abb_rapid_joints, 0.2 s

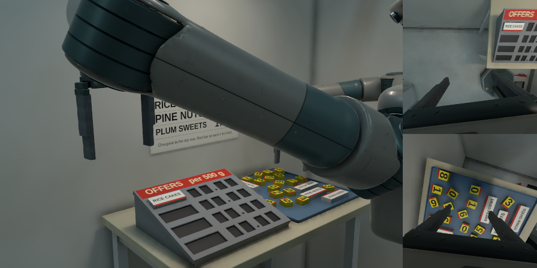R joints 101 62 -106 98 -87 81 127, 606 -435 89, 5 0 -100, -100 2 -5, 115. L joints 145 61 -125 105 118 -98 38, 500 416 336, 0 0 -100, 0 -100 0, 128. Torso joints 624. Base. Camera -121 850 510, 67 -72 -20, -73 -68 -2
T_ROB_R: MoveAbsJ [101.1,61.6,-105.7,98.1,-87.5,81.3,127.1], vmax, fine, tool0;
T_ROB_R: g_MoveTo 115.1;
T_ROB_L: MoveAbsJ [145.3,60.5,-125.0,104.8,117.6,-98.4,38.3], vmax, fine, tool0;
T_ROB_L: g_MoveTo 128.0;
Set_torso [624.2];
Set_base [0.0,0.0,0.0];

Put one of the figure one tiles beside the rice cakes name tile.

T_ROB_R: MoveAbsJ [97.9,60.9,-107.1,95.5,-87.7,79.1,134.7], vmax, fine, tool0;
T_ROB_L: MoveAbsJ [145.3,60.5,-125.0,104.9,117.6,-98.4,38.3], vmax, fine, tool0;
